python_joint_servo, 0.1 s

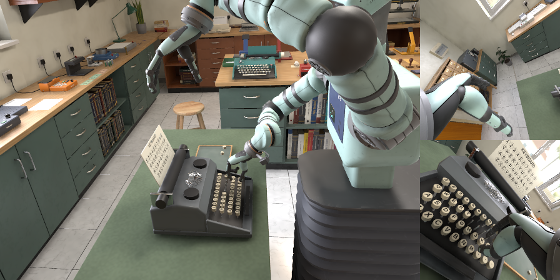R joints 41 33 -66 125 52 -127 130, 376 -74 92, 6 -2 -100, 99 -10 6, 11, tips 13 23 105, 13 57 106, 6 36 62. L joints 138 72 -99 97 134 -115 115, 470 242 544, 0 0 -100, -87 -50 0, 81, tips 13 10 103, 18 -89 104, 3 -90 105. Torso joints 320. Base. Camera 306 888 746, 14 -88 -46, -99 -12 -7
right.servo_j([0.719, 0.582, -1.146, 2.188, 0.915, -2.216, 2.267])
right.gripper.move(0.011)
right.move_thumb(0.013, 0.023, 0.105)
right.move_index(0.013, 0.057, 0.106)
right.move_middle(0.006, 0.036, 0.062)
left.servo_j([2.410, 1.253, -1.725, 1.696, 2.334, -2.005, 2.007])
left.gripper.move(0.081)
left.move_thumb(0.013, 0.010, 0.103)
left.move_index(0.018, -0.089, 0.104)
left.move_middle(0.003, -0.090, 0.105)
torso.move(0.320)
base.move(0.000, 0.000, 0.000)

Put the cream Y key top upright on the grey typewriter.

right.servo_j([0.761, 0.911, -1.189, 2.294, 0.807, -1.719, 1.904])
right.move_index(0.013, 0.056, 0.106)
right.move_middle(0.006, 0.037, 0.062)
left.servo_j([2.408, 1.255, -1.725, 1.699, 2.332, -2.003, 2.007])
